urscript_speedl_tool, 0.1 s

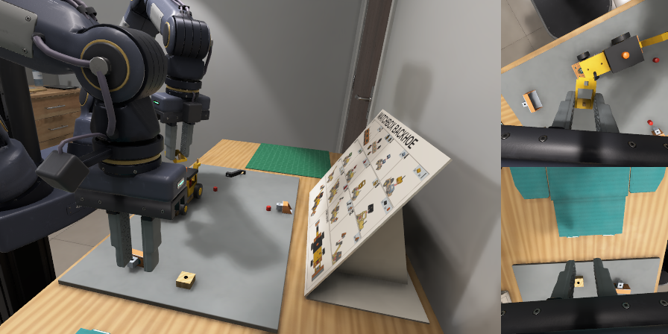R -122 240 306, 0 100 0, -99 0 17, 24. L -140 200 602, -10 99 3, 67 4 74, 25. Base. Camera 369, 2 35 94, 100 -7 0

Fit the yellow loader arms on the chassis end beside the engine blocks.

speedl(in_tool([0.000, 0.000, 0.000, 0.00, 0.00, 0.00]), a=5) # right
rq_move(198) # right
speedl(in_tool([-0.005, -0.045, 0.002, -0.42, 0.24, 1.36]), a=5) # left
rq_move(207) # left
set_base([0.000, 0.000, 0.00])
